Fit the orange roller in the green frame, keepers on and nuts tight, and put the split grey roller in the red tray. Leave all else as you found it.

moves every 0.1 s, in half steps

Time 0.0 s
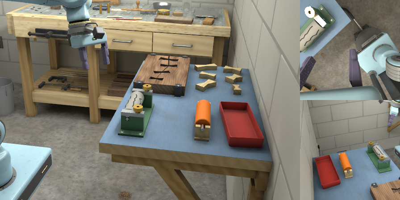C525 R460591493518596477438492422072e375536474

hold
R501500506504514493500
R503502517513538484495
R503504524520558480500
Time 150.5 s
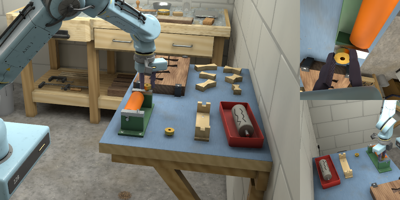C525 R500624537501600500403501474027e446539486

R501502513501608503500e494494524
R504502512499604502500e493496529
R507502512499604502500
R510502511501608503500
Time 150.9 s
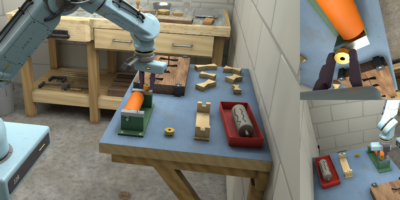C525 R500624540501600500415501552027e444537492

R513502509501608503500
R514502507501610503500
R517504504502612501500
R516504501502610501500
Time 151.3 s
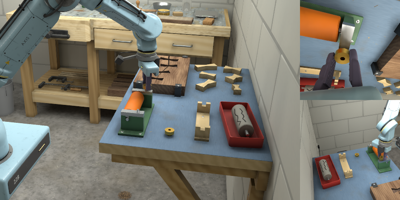C525 R502624542501600500482500598027e442536500

R517504499501610503500
R518504495501612503500
R515504491500610500500e498502518
R514504490500612500500
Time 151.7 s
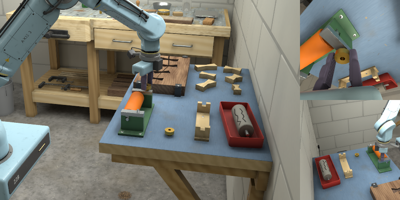C525 R505624541500600500562500579027e441537505

R510504488500610500500
R509504487499612502500
R505504484499612502500
R503504485499612502500
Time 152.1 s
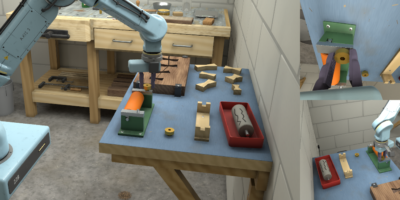C525 R506624539500600500600500507027e439536510

R498504484499612502500
R497504486499610502500
R494504487501612503500
R492504490501596503500
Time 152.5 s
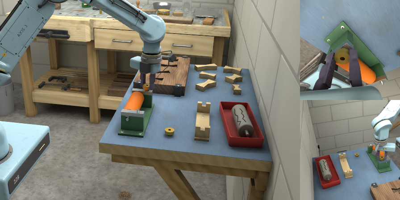C525 R506623536501600500571499430027e435536516

R496504495501550503500
hold
hold
R501504498499500502511
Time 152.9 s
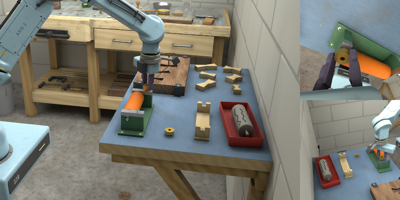C525 R505623536501600500554500416027e434535517

hold
hold
hold
R500500500502498501500
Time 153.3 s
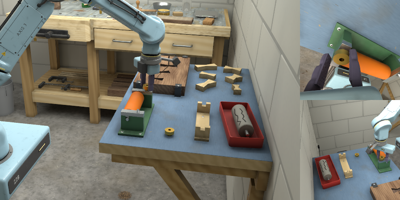C525 R505624535500600500554499416038e434536517

R503500499502486501500
R507500497500470500500
R509500501500442500500e514502478
R509500508501412498500
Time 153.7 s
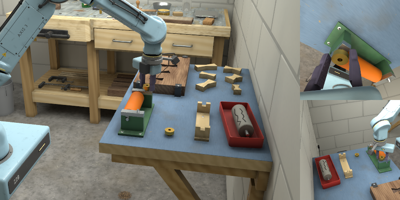C525 R506624535500600500567500426038e436536515

R510500511501396498500
R506500516501392498500
R502500518500390500500
R499500516500392500500
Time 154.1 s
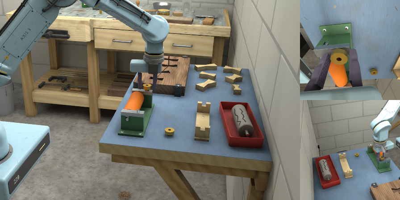C525 R508624539500600500600500506038e440537510

R495500516501394498500
R491500513501392498500
R488500514499390497500
R488500511498390499500
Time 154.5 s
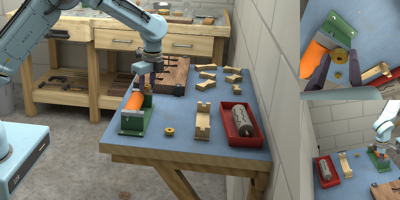C525 R506624542500600500564500577038e441537506

R484500506500392500500e509500472
R483500503500390500500e508500467
R484500499500392500500
R482500498500392500500
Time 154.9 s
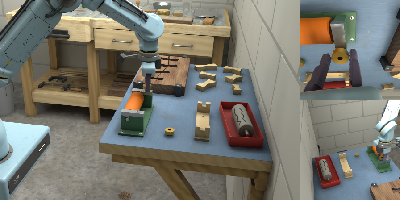C525 R503624543500600500497500600038e443537500

R483500493501392498500
R485498490501390498500
R489500488500392500500
R493500486500390500500
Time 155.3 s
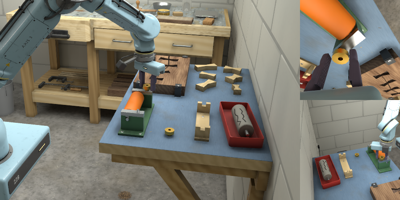C525 R500624541500600500425500566038e444537493

R494500484500394500500
R497500483501396498500
R501500484501398498500
R504500483500396500500e515514462
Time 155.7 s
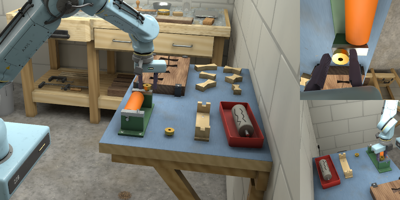C525 R499624538500600500402500482038e445538486

R507500486500396500500e521518461
R510500488500402500500e521520464
R509500489500402500500e521522468
R513500492500404500500
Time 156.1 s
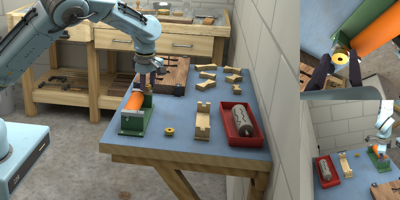C525 R500624535500600500441500419038e450542479

R513500494500412500494
R509500501502450501500
R503500507502486501462
R501500506
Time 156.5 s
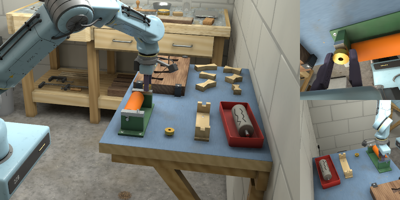C525 R502624535500600500479500402031e452545477

hold
hold
hold
hold
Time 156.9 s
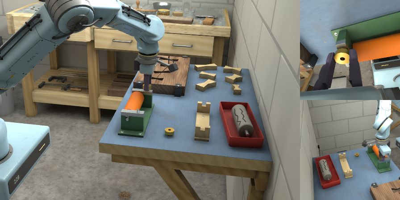C525 R503624535500600500479500402027e452545477

R494502501500544500500e483480522
R491502503500586500500
R489502505500600500500
R490502508499604502500
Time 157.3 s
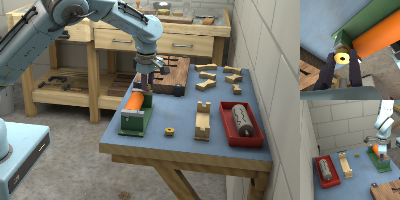C525 R501624536500600501442500419027e448541482

R493502510499602502500
R495502511499602502500
R500502512499604502500
R501502513499604502500
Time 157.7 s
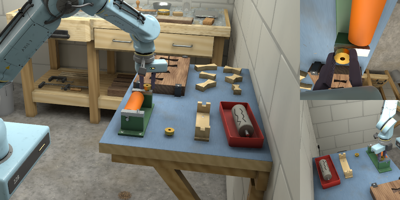C525 R500624538501600501400501493027e445537488

R504502512499608502500
R507502512501608503500
R510502511501608503500e499502528
R512502510501610503500e501504527
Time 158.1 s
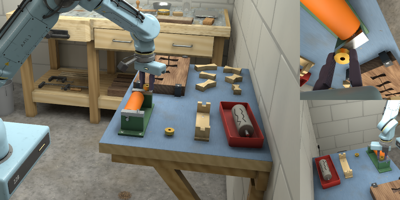C525 R500624540501600500420501560027e442536495

R514502507501612503500
R517502504501612503500
R518502502501612503500
R518502498501614503500
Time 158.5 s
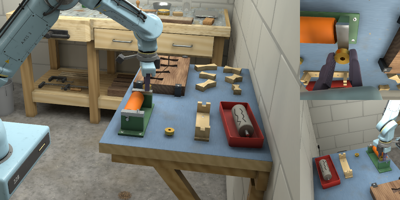C525 R503624542500600500501500600027e441536502

R518504495502614501500
R515504491500614500500
R514504490499610502500
R512504486501614503500
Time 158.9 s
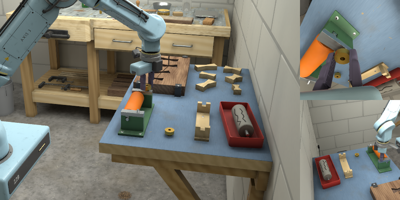C525 R505624541500600500569500573027e440536508

R510504485499614502500
R505504484499610502500
R504504483499612502500e492500516
R499504483499612502500
